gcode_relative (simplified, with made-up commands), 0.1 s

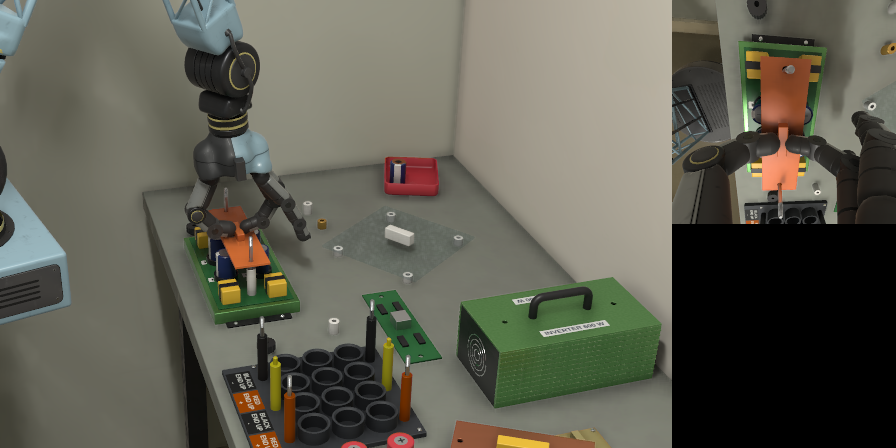R 500 58 84, 7 -1 -100, 97 -23 7, 5, tips 0 -17 157, 30 97 176, 0 12 159, -30 95 177. Base. Camera -179 -1329 922, 46 75 -47, 86 -52 2

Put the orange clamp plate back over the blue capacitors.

G91 G1 X0.1 Y0.1 Z-1.8 A0.0 B0.0 C0.0 S0.0
